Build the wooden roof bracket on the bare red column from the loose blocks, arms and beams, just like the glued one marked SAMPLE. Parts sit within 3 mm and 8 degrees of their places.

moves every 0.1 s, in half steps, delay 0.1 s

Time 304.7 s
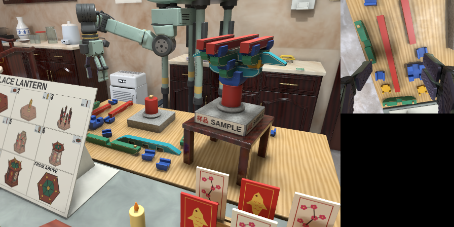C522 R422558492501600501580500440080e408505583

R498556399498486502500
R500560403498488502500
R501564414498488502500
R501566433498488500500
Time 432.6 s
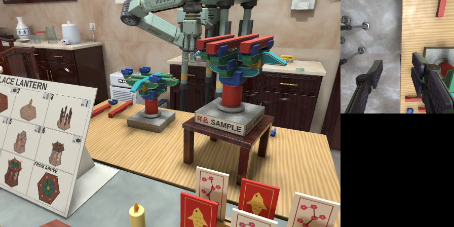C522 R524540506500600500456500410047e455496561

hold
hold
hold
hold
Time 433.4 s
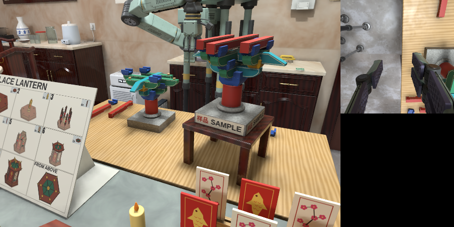C522 R526541505500600500456500410047e456496558

R557532447e533528419
R569538440e542538407
R574542435e553528412
R575542433
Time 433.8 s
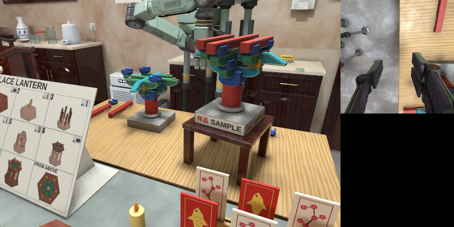C522 R538548494500600501456501410047e465500541

R577542432
R577542432
R578544430
R575542431
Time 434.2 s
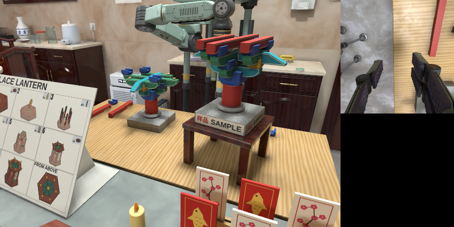C522 R552556482500600502456501410047e476503530

R577544432
R577542432
R575542431
R575542431
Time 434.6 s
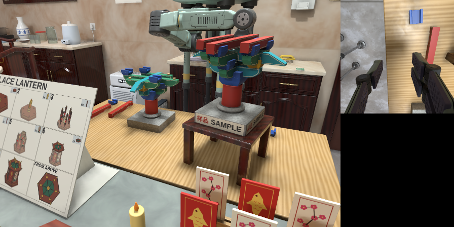C522 R567565468500600502456501410047e493508517

R577544432
R575546433
R572552435
R562556444496500499500
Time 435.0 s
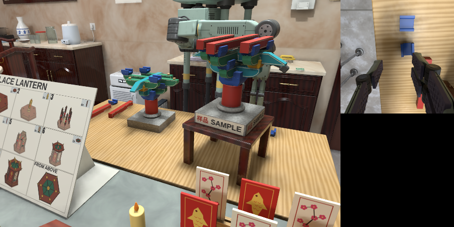C522 R583574454500600502456501410047e512514509

R549560456
R529554474
R511546486
R501528494
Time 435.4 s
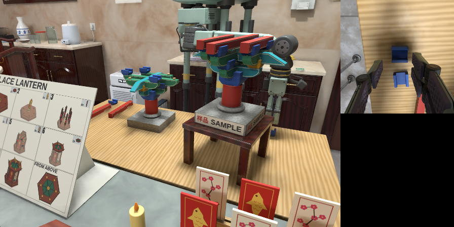C522 R593586445499600501456501410047e527523506

hold
hold
hold
R500500500
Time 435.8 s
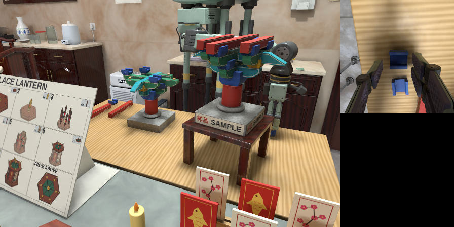C522 R593589445500600500456500410047e527524506

R500502500
R498512498
R497524495
R497534497
R498536500
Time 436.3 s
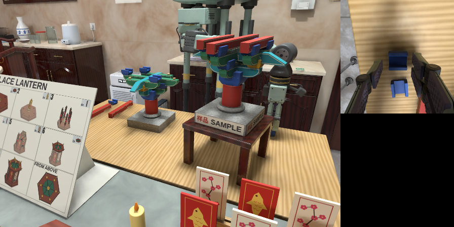C522 R593591444500600500456500410047e527525506

R500528500
R500520500500500500477
R500512500
hold
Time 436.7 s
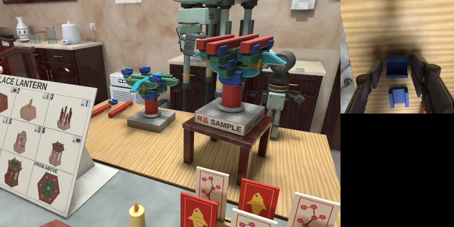C522 R593597444500600500456500410047e527528506

hold
hold
hold
R500496500
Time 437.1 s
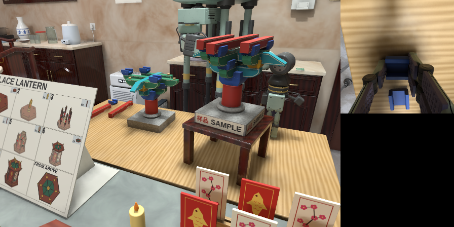C522 R593598444500600500456500410033e527529506

R500480500
R498458502500502500500
R486434507500510500500
R472422514500520500500
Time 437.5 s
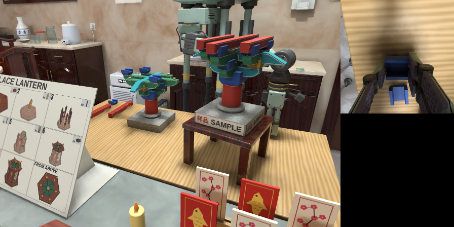C522 R593594444500600500456500410033e527526506

R454420522500526500500
R447430527502526500500
R463460518502516498500
R484486509
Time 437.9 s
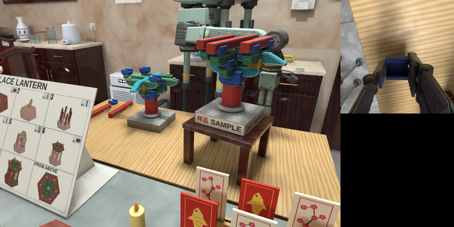C522 R583577449500600499441499419033e514516508

R500502502
hold
R498498502500502502500
R486486507500506502500
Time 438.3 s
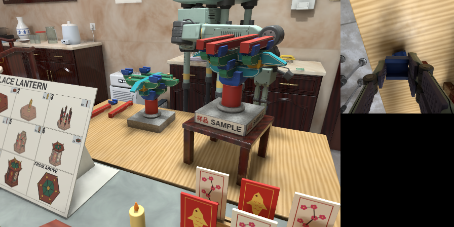C522 R583576449500600500440500420033e514516508

R470472516500512500500
R449454525500520498500
R433442534500528500500
R424436538502532500500
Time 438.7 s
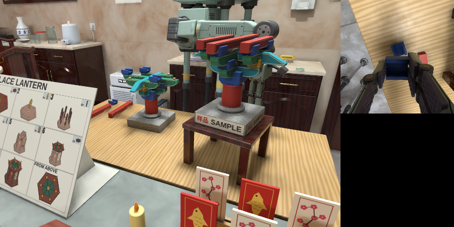C522 R577571452500600499434500425033e508512511

R416432542502532500500
R413432542502534500500
R408432543502534500500
R409436541502534500500
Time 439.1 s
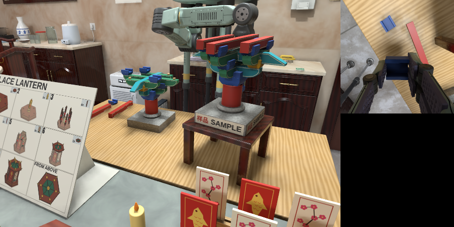C522 R561558460500600499418500442033e492503519

R408440536502534500500e433484552
R402444533502534500500e431500550
R397450530502534500500e437498553
R389454526502534500500
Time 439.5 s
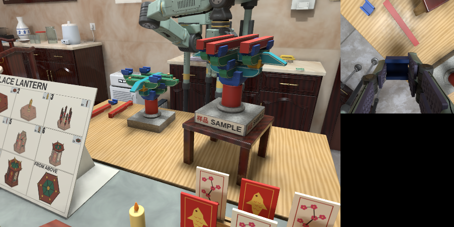C522 R539544469500600499406500466033e474498533

R388460522502536500500
R385466517502536500500
R384474513502534500500
R382482506500534500500
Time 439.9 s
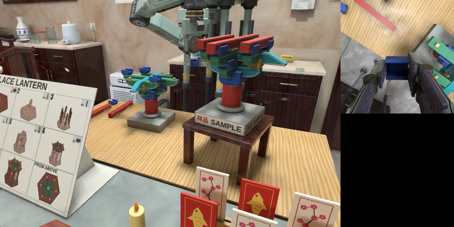C522 R519537473500600500401500487033e466496543

R383490502500534500500
R380496497500534502500
R384498496502534502500
R380502495500534502500
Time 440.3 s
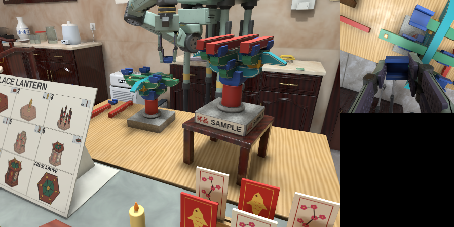C522 R496534473501600500401501511033e459496553

R384508496500534500500
R395518494500532500500
R409528496500528502500
R441538497500520502500
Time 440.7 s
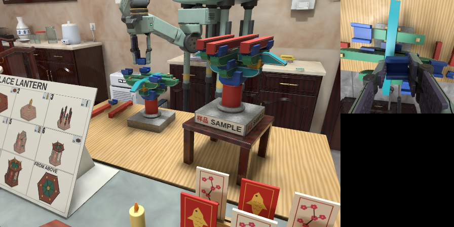C522 R472536472501600500406501535033e455497558

R472542498500512502500
R494528499
R500512500
hold
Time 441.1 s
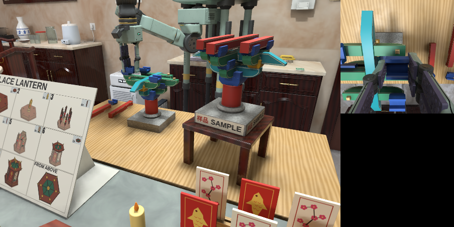C522 R464543472500600500410500544033e453501560

R500500500
hold
hold
R494502488
R488504479
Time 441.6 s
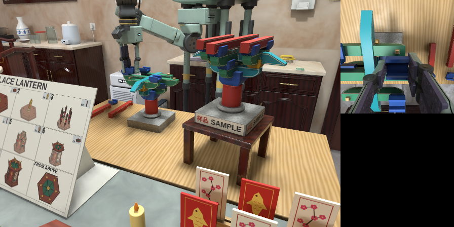C522 R464543472500600500410500544033e453501559

R488508479
R493510486
R497514495
R500516500
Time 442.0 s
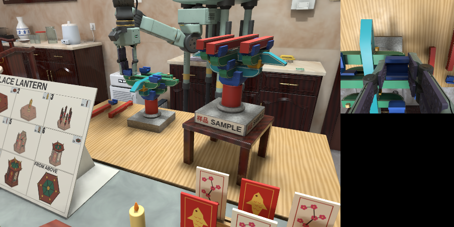C522 R462545468500600500410500544033e454502556

R500516500
R500510498
R500506498
hold
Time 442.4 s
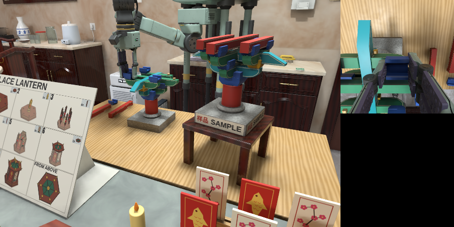C522 R462548468500600500410500544033e454503557

hold
hold
R500500500500500500514
R500500500500500500511
hold
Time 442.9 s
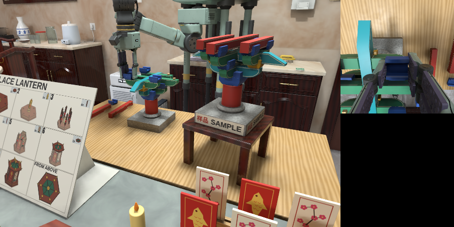C522 R462548468500600500410500544036e454503556

hold
hold
hold
R500488502
R500470502
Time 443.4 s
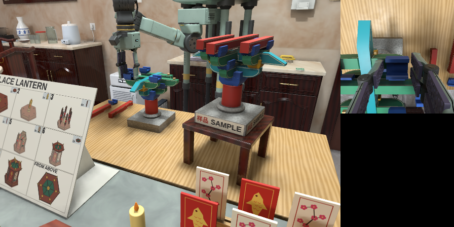C522 R462548468500600500410500544044e454503556

R493454511
R481446529
R461454553500502500503
R446474576500504498500
